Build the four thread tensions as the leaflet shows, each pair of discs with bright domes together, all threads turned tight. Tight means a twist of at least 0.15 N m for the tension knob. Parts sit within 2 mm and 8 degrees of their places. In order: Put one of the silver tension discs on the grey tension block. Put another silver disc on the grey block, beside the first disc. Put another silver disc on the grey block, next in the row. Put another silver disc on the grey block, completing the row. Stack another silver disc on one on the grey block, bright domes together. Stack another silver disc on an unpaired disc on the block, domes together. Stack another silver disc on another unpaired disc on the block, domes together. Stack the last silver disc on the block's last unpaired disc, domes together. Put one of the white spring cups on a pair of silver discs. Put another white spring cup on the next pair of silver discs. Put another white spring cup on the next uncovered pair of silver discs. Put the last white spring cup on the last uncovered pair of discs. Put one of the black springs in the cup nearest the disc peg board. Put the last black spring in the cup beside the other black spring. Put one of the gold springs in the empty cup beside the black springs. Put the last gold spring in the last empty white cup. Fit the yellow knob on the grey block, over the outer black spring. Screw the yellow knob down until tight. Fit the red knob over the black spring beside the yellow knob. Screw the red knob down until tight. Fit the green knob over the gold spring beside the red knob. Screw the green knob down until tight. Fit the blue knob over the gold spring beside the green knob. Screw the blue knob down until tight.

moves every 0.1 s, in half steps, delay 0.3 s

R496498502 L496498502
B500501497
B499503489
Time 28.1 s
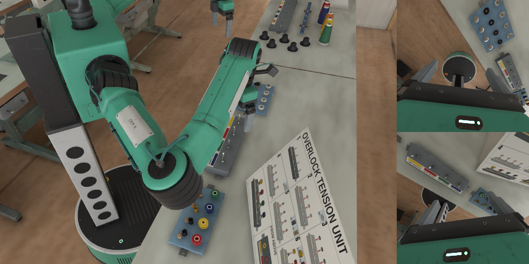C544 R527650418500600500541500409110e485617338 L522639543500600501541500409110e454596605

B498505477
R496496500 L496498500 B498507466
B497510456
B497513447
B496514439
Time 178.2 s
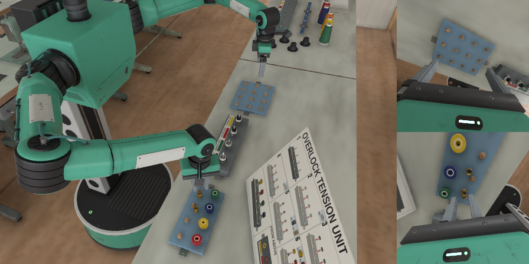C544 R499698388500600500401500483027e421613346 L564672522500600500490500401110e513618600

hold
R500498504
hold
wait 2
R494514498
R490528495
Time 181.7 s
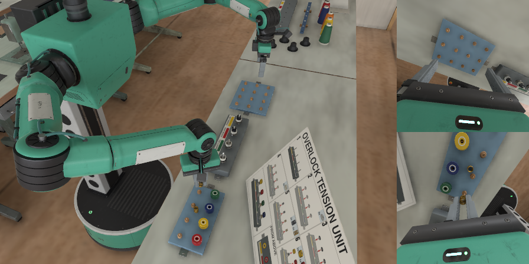C544 R500689392500600500403500474015e424608348 L564672522500600500490500401110e513619600

R551498598500482500500
R549498598500482498500
R549498596500484498500e575502568
R546500591502484500500e569502569
R540502579502484500500e560510562
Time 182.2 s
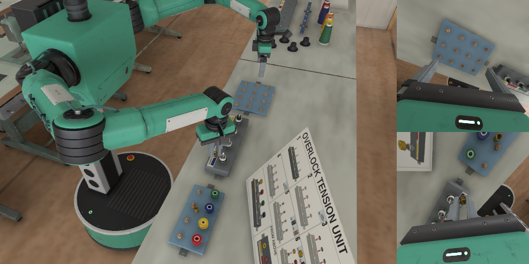C544 R513683417499600499409499459015e444606362 L564673522500600500490500401110e513618600

R532508560500484498500
R518514535500488498500
R505520514500492498500
R498514502500494498500
hold
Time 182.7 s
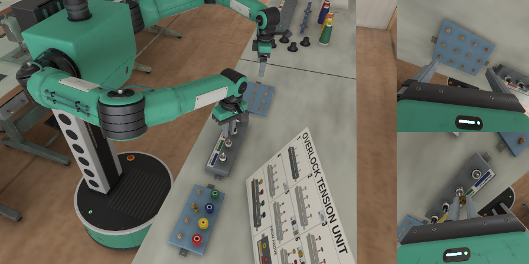C544 R524685438499600500416499446015e458608377 L564673523500600500490500401110e513618600

hold
hold
hold
hold
R496498496
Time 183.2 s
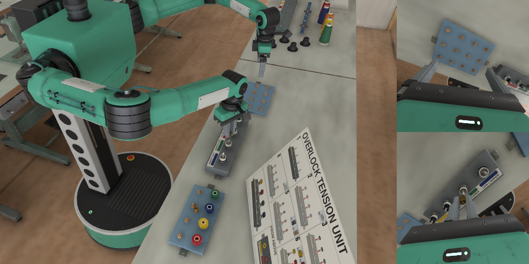C544 R525687439500600500418500443015e459609377 L564672522500600500490500401110e513618600

hold
hold
hold
R498504498
R498508498
R496510498
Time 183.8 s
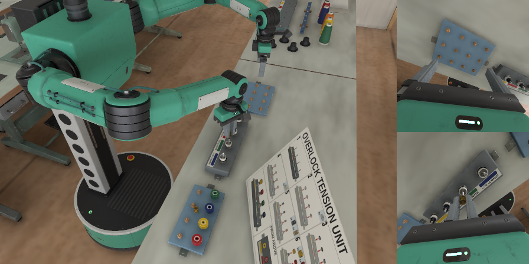C544 R525687439500600500418500443015e458609377 L564672522500600500490500401110e513618600

R496508500
R496508500
R498508500
R498512500
R498514498
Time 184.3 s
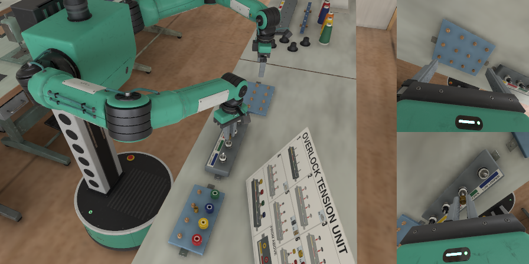C544 R524690438500600500418500443015e459611377 L564672522500600500490500401110e513618600

R498516498
R496516498
R496514500
R496510500
R498508500
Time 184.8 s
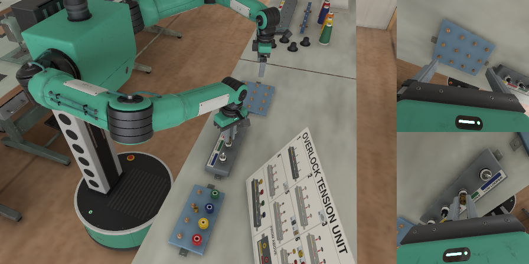C544 R525694438500600500418500443015e459613377 L564672522500600500490500401110e513618600

R498506498
R498504498
hold
hold
hold
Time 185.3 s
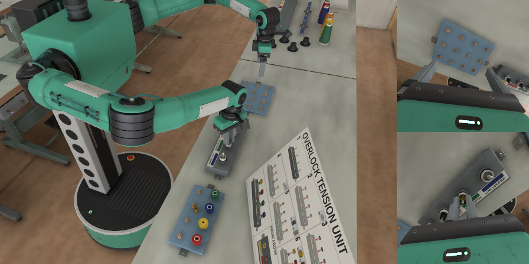C544 R525697438500600500418500443015e459614377 L564673522500600500490500401110e513618600

R496498502
hold
hold
R498496500500500500512
hold
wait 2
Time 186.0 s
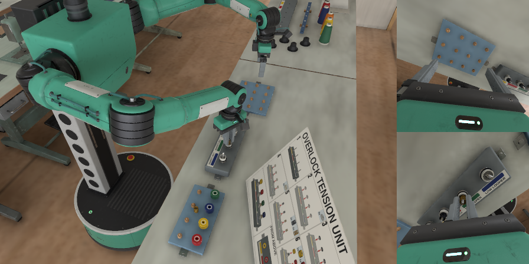C544 R524697439500600500418500443015e460614377 L564672522500600500490500401110e513618600

R496496498
R496478498500498500500
R496458496500496500500
R489452483500494500500
R480458465502494500500
R468472438502492500500e459484455
